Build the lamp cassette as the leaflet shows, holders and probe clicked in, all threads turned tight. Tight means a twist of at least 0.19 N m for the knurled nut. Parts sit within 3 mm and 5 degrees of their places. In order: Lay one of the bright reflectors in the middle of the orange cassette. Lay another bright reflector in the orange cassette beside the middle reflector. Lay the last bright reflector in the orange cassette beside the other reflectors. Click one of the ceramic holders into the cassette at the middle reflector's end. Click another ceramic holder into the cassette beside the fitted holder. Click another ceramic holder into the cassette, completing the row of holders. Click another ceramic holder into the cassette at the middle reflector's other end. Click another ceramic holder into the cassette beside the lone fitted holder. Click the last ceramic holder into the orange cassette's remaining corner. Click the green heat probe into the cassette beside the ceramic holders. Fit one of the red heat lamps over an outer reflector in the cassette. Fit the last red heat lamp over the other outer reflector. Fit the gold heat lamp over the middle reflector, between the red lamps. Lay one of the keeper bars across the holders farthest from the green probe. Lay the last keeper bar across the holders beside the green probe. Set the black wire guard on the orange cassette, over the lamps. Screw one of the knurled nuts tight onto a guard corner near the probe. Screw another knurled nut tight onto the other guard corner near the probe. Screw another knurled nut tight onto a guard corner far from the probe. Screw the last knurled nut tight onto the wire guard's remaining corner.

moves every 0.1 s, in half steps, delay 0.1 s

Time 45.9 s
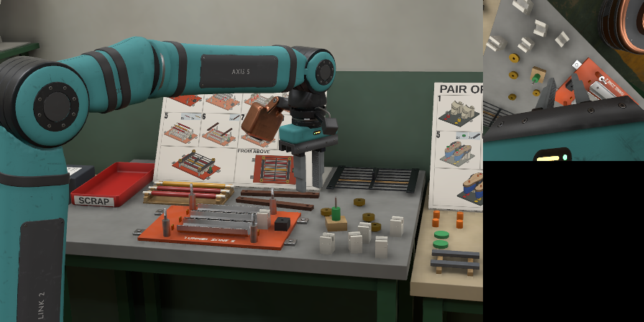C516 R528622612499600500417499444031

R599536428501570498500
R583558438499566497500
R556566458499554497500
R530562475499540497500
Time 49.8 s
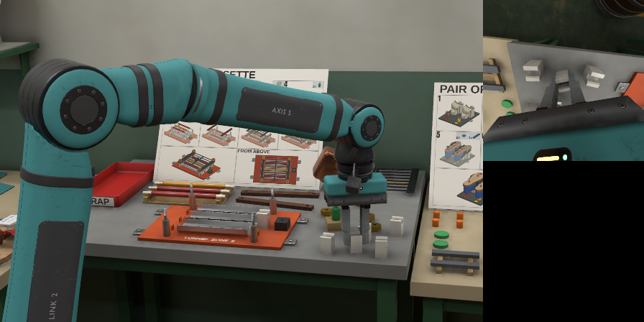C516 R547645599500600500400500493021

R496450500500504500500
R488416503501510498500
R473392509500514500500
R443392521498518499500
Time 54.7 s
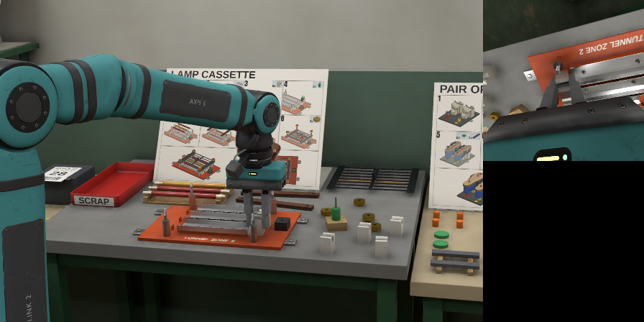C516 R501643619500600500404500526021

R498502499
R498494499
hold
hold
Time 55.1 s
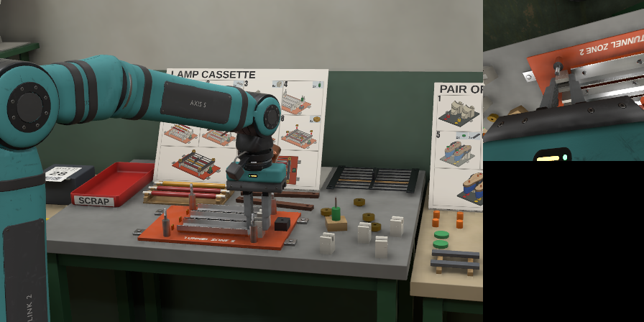C516 R501643619500600500404500526021

hold
R498494499501500498510
R498494499501500498507
R499494497
hold
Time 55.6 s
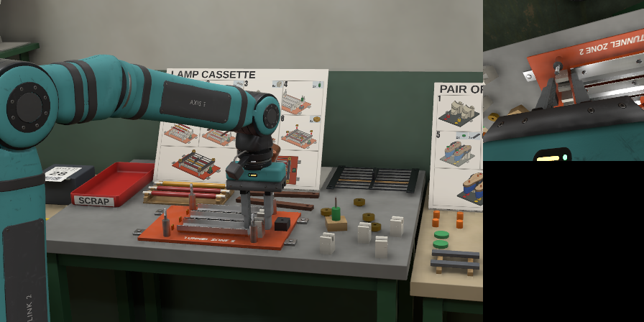C516 R501643619500600500404500526028

hold
hold
R498476499
R499452497
R496422489500502500500
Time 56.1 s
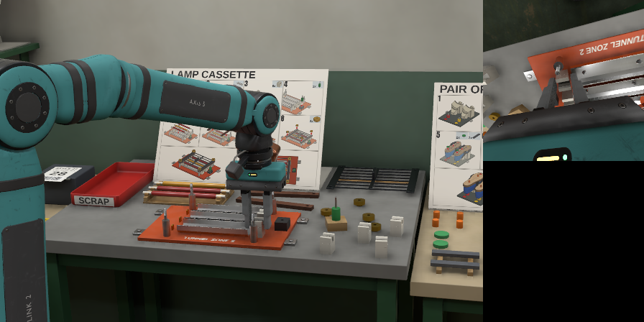C516 R501642619500600500404500526028

R493408477500504500500
R490422453500506500500
R496446431500508500503
R525472421500508500500
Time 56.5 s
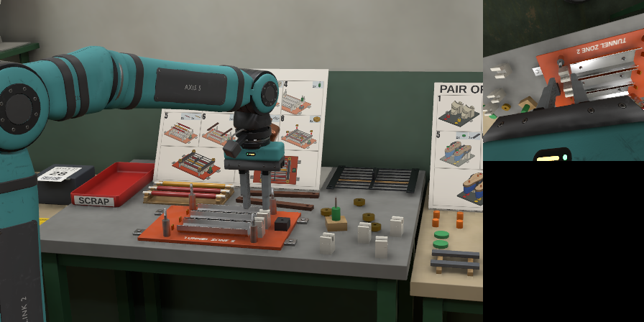C516 R500630616500600500404500528028

R565488425500510500500
R612496439500510500500
R643502454500512500500
R651512464498512499500
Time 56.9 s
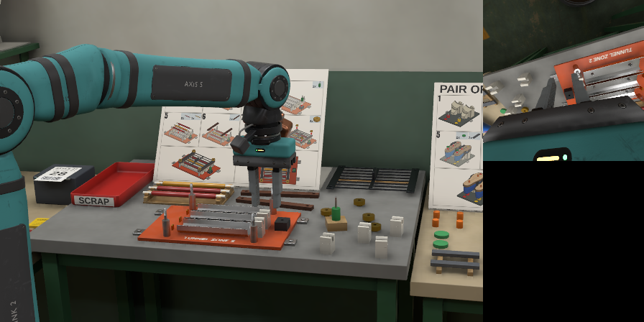C516 R510627604500600501406500533031

R640526472498510499500
R603540481498508499500
R563544490
R529534496
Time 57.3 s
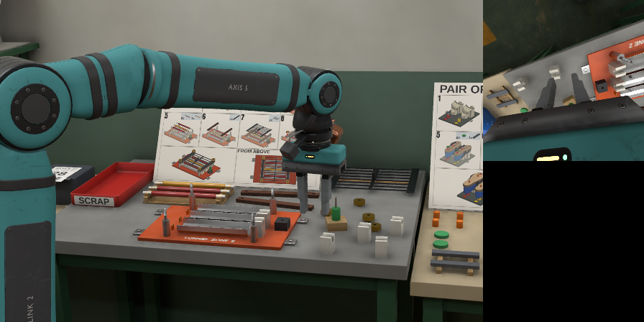C516 R530630600500600500408499538031

hold
hold
hold
R498500499
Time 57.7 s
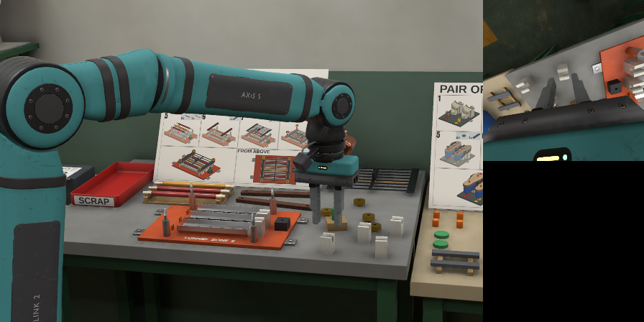C516 R534635599500600500408500539031

hold
R498498499500502500500
hold
hold
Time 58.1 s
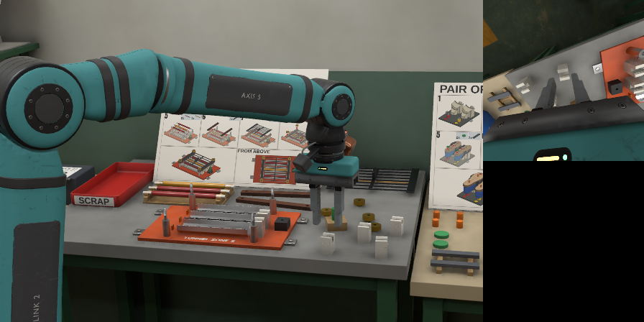C516 R534635599500600500408500539031

hold
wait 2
R496516500
R496532500
R496546500
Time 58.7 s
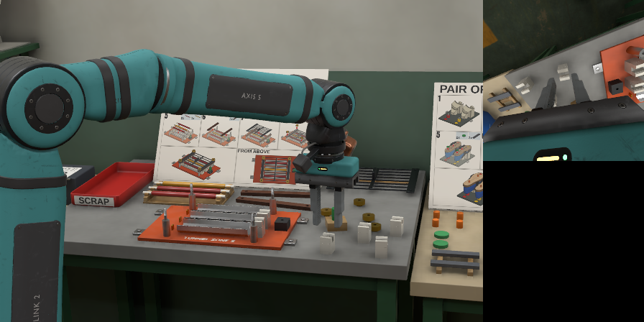C516 R533637599500600500408500540031

R498548499
R498540499
R498530499
R498516499
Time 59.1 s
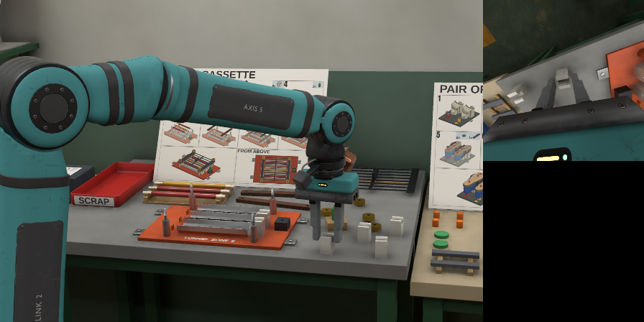C516 R533644599500600500408500540031

hold
hold
hold
R498498499500500500469
hold
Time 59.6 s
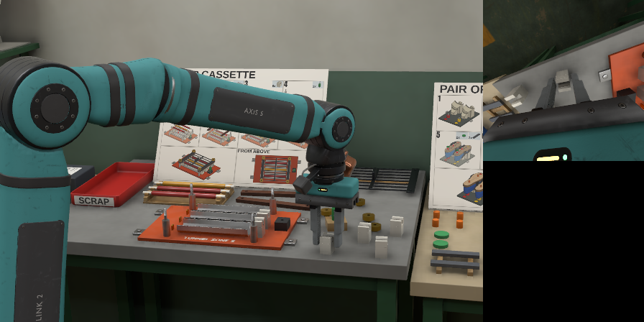C516 R533645599500600500408500540031

hold
hold
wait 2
R498478499
R496454500500498500500
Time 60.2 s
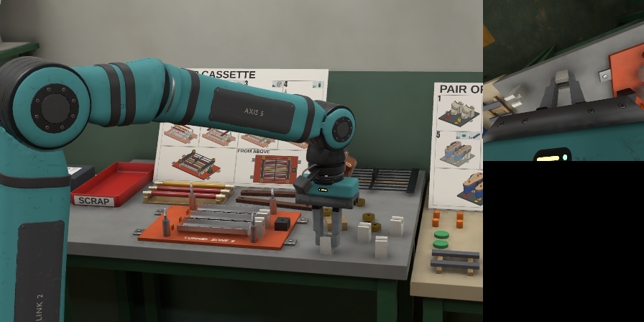C516 R534645599500600500408500540021

R490424511501496498500
R481404524501494498500
R463406553500492500500
R445420582500490500500
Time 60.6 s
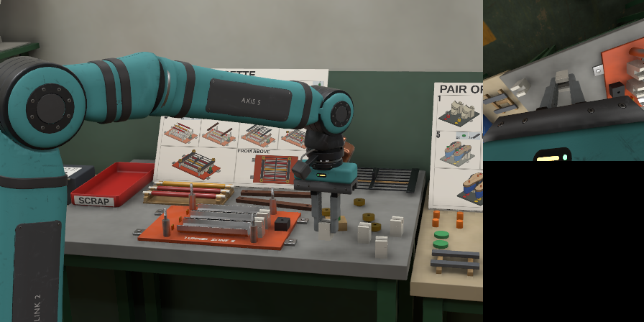C516 R532634601500600500407500538021

R427448609500490500500
R416472626500490500500
R411488632500490500500
R410500634502490501500
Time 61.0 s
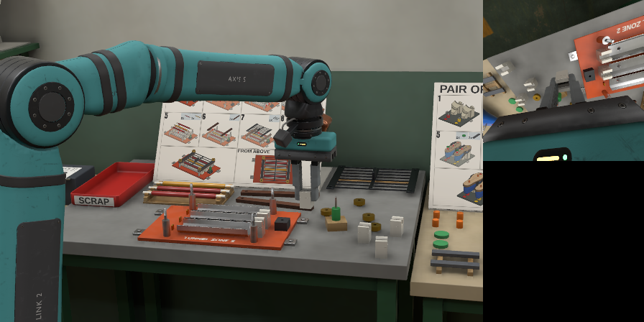C516 R523627615501600500406501533021

R417514624502490501500
R428528607502492501500
R450540576502494501500
R469542545502496501500
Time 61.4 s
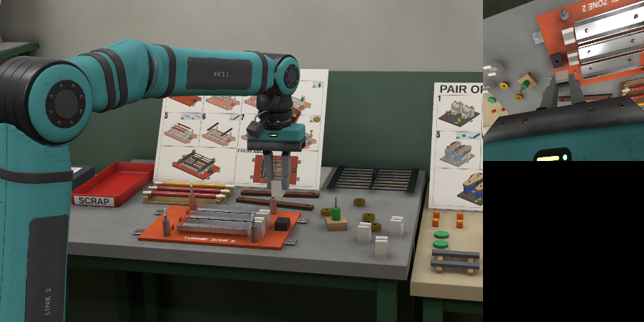C516 R509629637501600499404501528021

R485532517
R493518505
hold
hold
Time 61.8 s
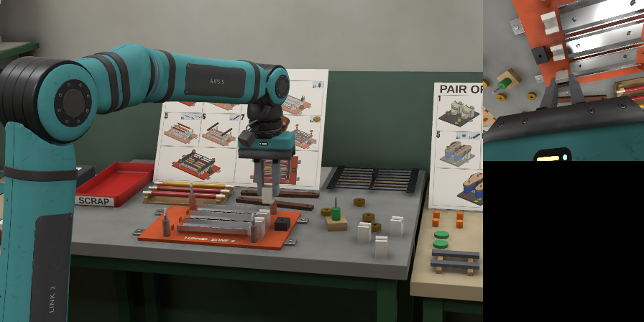C516 R507634641500600500404500527021

hold
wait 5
R501512498
R501524498
R501532498
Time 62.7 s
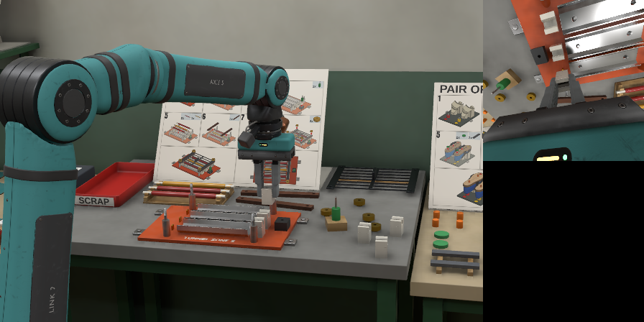C516 R507634641500600500404500526021

R501530498
R499522497
R499516497
R498510499
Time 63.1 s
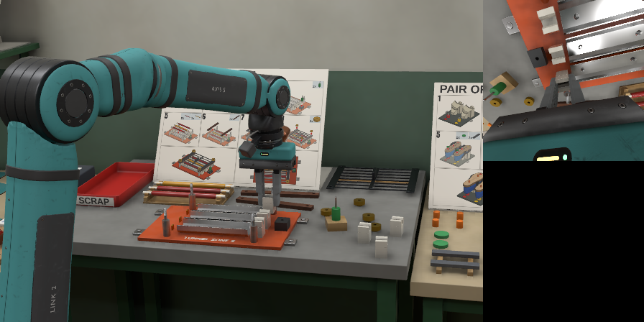C516 R507640641500600500404500527021

R498506499
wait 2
R498498499
R498496499
hold
R498498499
hold
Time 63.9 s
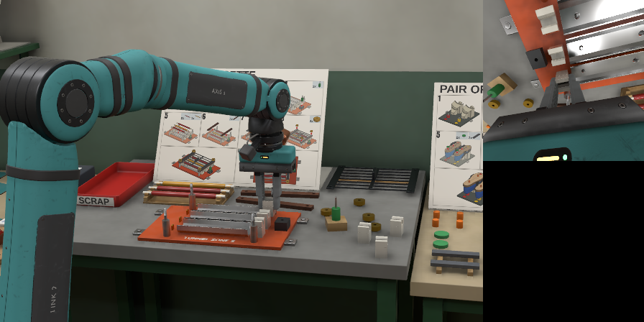C516 R507641641500600500404500526021

hold
R500498500
hold
R497498501
hold
R496498498
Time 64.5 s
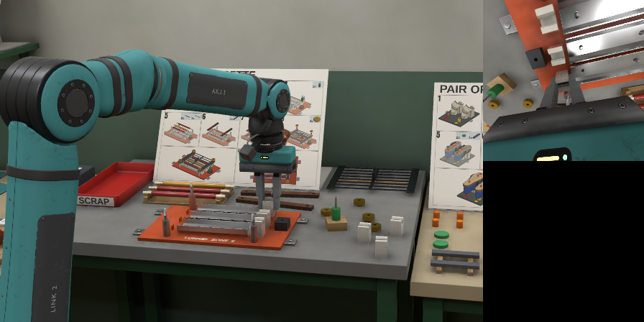C516 R507641641500600500404500527021

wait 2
R500496496
hold
R501496498
hold
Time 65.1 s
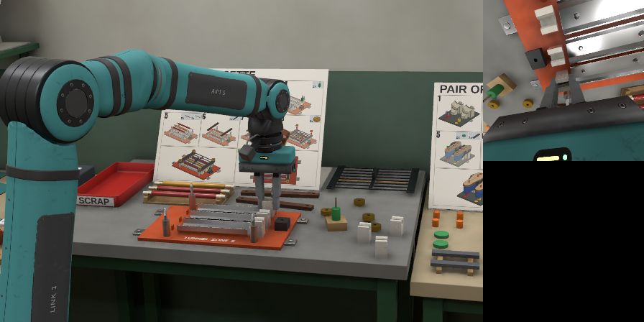C516 R507641641500600500404500526021

R498498499
R498500499
R498502499
hold
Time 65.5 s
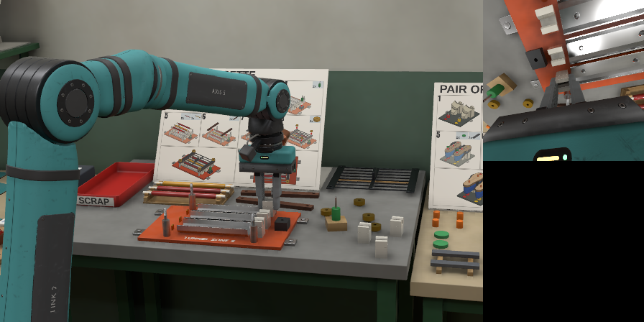C516 R507641641500600500404500526021

hold
hold
R498506499
R498514499
R498520499
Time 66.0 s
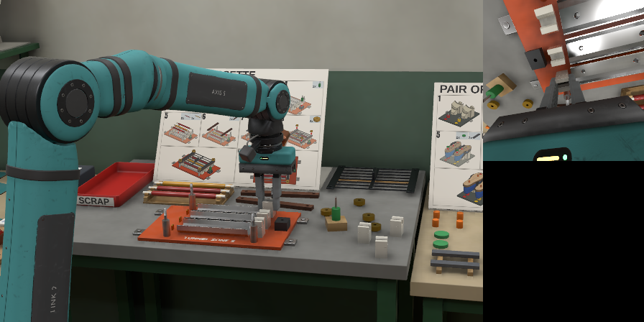C516 R507642641500600500404500527021

R498524499
R498522499
R498518499
R498504499
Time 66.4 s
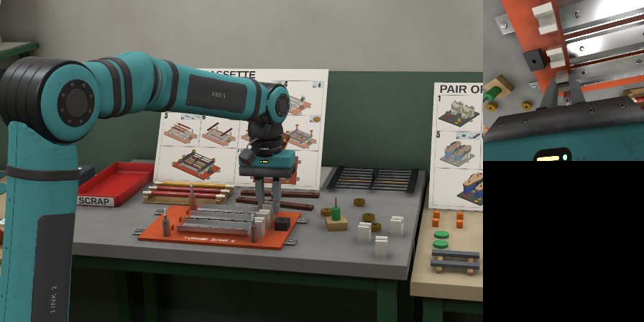C516 R507643641500600500404500527021

R498496499
R498494499
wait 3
R498494499500500500510
R498494499500500500507
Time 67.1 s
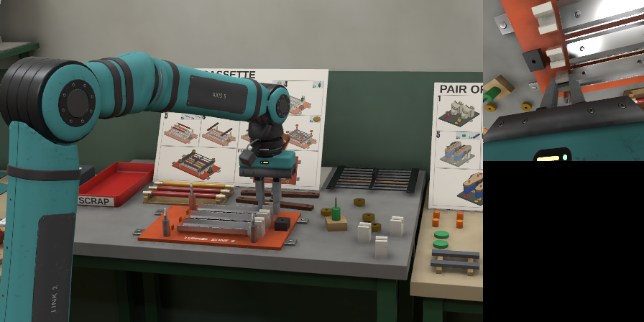C516 R507643641500600500404500527023

hold
hold
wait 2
R499476497
R499450497
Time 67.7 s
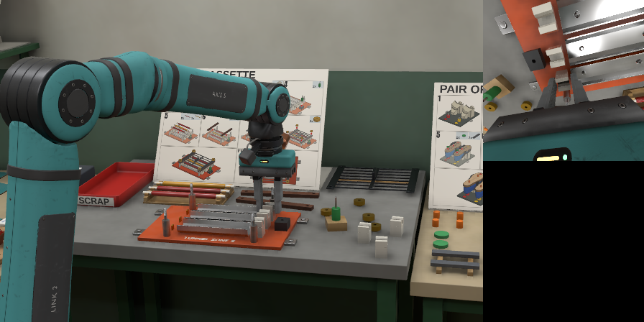C516 R507643641500600500404500526028

R497420488
R494406475
R491422451
R497446429500502500503
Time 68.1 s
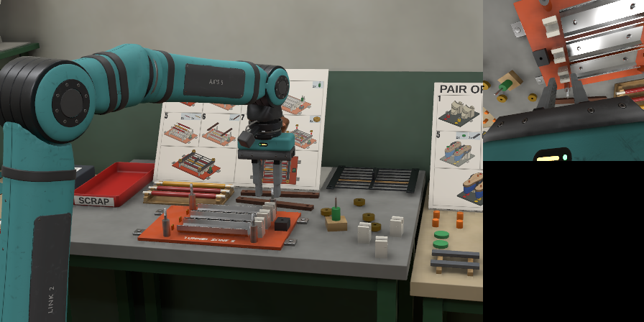C516 R506630638500600500404500526028

R529474414
R569488409500504500500
R614494417
R642498427500504500500
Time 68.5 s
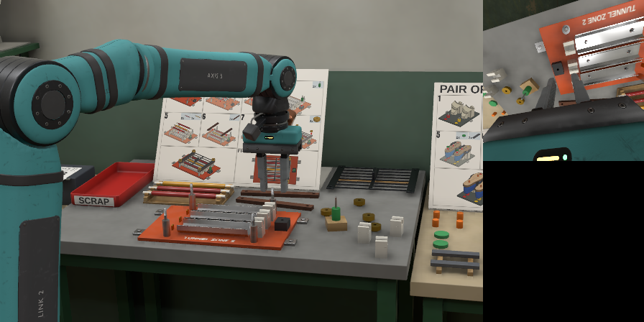C516 R514627625500600500404500528031

R659498437
R664502442498504499500
R657514447
R640526455
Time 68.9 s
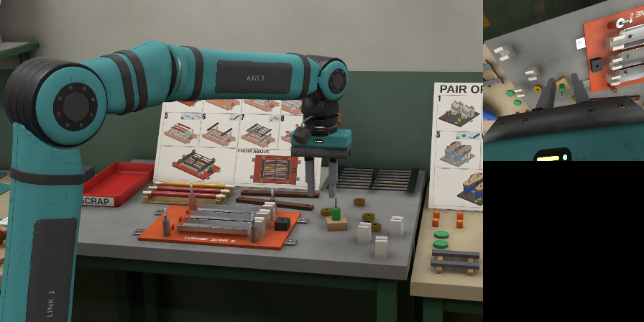C516 R539628615499600500405499530031

R603538468499502497500
R563544480
R529534492
R509518495
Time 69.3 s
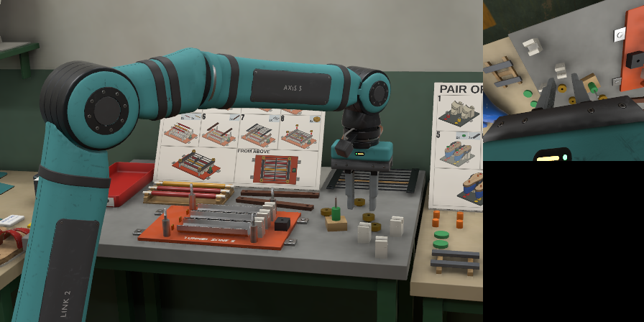C516 R552634611500600500405500531031

hold
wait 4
R497498501
hold
hold
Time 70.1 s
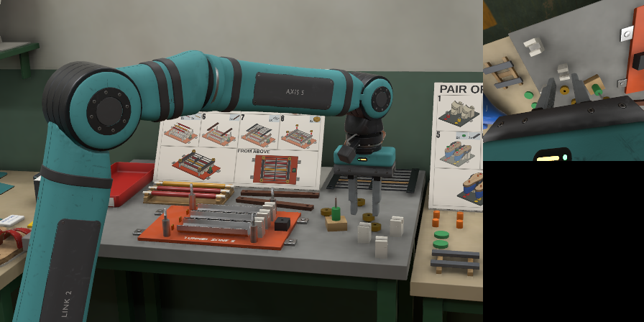C516 R553635611500600500405500531031

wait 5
R496514500500502500500
R496530500
R496546498
R498548499
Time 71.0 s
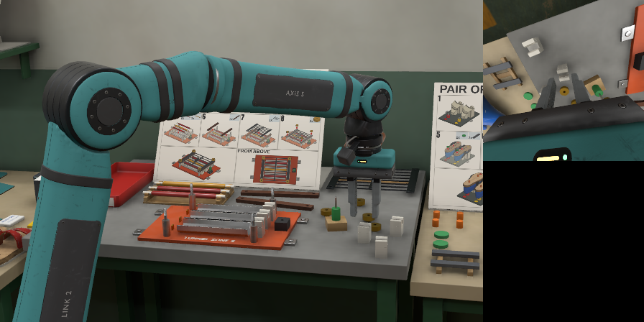C516 R553637611500600500405500531031

R498540499
R496530498
hold
hold
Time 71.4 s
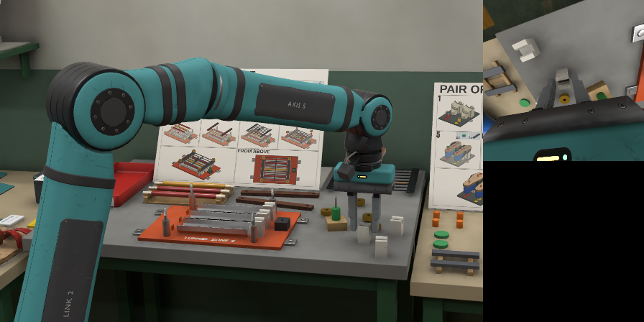C516 R553644611500600500405500531031

R498500499
hold
R497498501500500500469
hold
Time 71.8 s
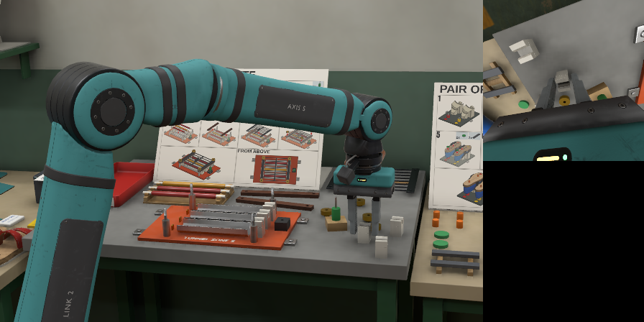C516 R553645611500600500405500531029

hold
hold
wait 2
R496476498
R493456501
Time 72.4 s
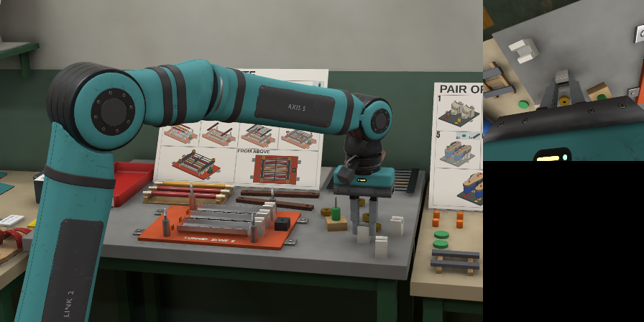C516 R553645611500600500405500531021

R472430507
R445420518
R407428531500498500500
R374448539
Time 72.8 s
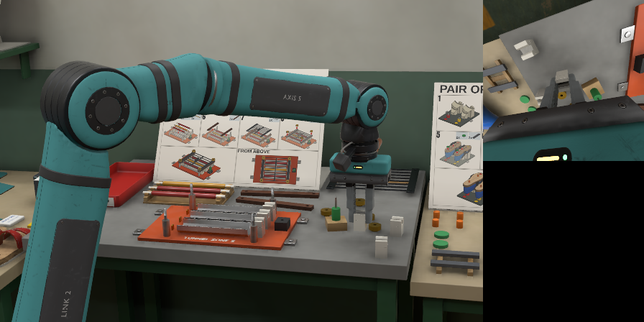C516 R548636613500600500405500531021

R353472546
R342486550500498500500
R339494553
R337496552502496501500
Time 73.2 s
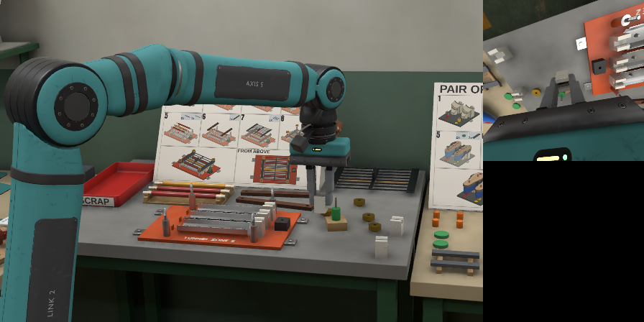C516 R526631620501600499405501530021

R337496552
R337498552
R337498552501498503500
R337498552
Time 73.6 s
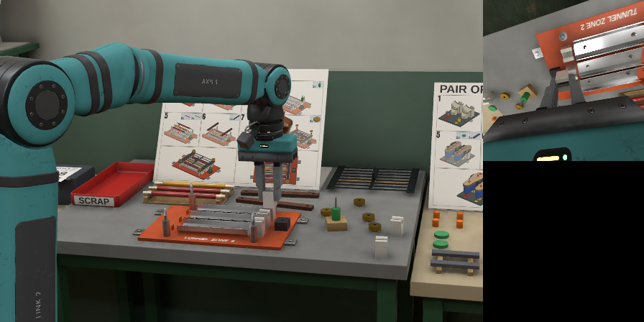C516 R501631628501600500404501529021

R337500552501498503500
R340500551
R351502545502498501500
R369506541
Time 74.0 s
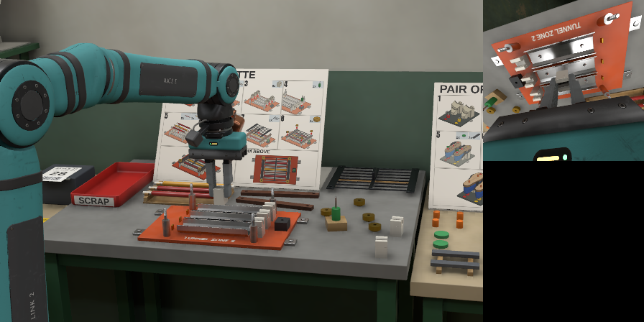C516 R476631637501600500404501528021

R401512530499498502500
R432516520499498502500
R464514509
R485508504
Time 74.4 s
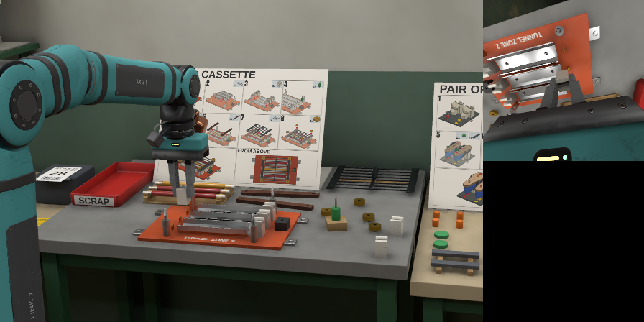C516 R460633642501600499404501527021

hold
hold
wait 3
R502498496
hold
